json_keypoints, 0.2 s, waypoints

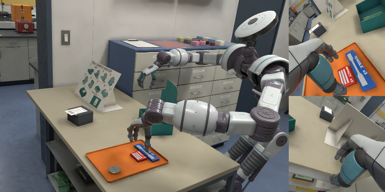R 646 -410 140, 6 2 -100, 96 26 6, 50, tips 21 23 153, 30 93 155, 6 94 154. L 794 361 92, -2 -1 -100, -47 88 0, 91, tips 21 -3 154, 34 -114 155, 9 -114 155. Base. Camera 1008 1533 759, -17 -93 -33, -98 15 9
{"right": {"points": [638.6, -411.8, 259.6, 611.8, -418.9, 137.6, 679.7, -400.5, 142.0], "thumb": [21.1, 22.7, 152.9], "index": [29.6, 93.4, 154.6], "middle": [5.9, 93.8, 154.0]}, "left": {"points": [795.8, 362.6, 211.8, 768.0, 410.2, 91.6, 819.7, 312.2, 91.9], "thumb": [21.1, -2.5, 153.6], "index": [33.9, -113.7, 154.7], "middle": [9.0, -113.7, 154.6]}, "base": [0.0, 0.0, 0.000]}

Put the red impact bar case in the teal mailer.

{"right": {"points": [638.9, -411.5, 259.2, 612.1, -418.6, 137.3, 679.8, -400.3, 141.6], "thumb": [21.5, 23.1, 152.6], "index": [29.5, 92.8, 154.6]}, "left": {"points": [793.9, 363.5, 181.8, 766.0, 411.4, 61.7, 817.7, 313.0, 61.9], "index": [33.1, -113.7, 154.8], "middle": [9.0, -113.5, 154.6]}}
